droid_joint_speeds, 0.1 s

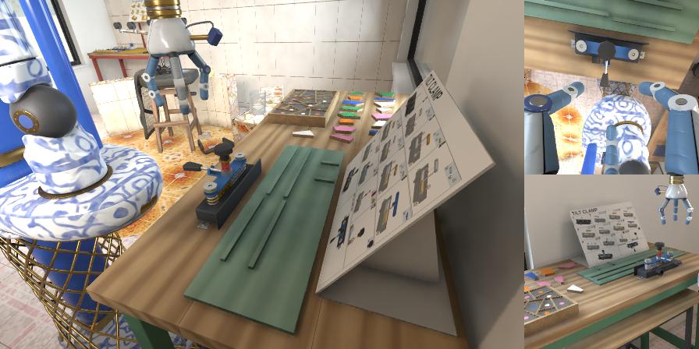R joints -19 -9 2 119 0 70 133, 338 109 1093, 0 0 -100, -37 -93 0, 89, tips 0 -52 146, 45 26 147, -46 26 146. Torso joints 522. Base. Camera 704 -356 1246, -34 79 -52, 93 36 -6

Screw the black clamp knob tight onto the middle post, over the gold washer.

done
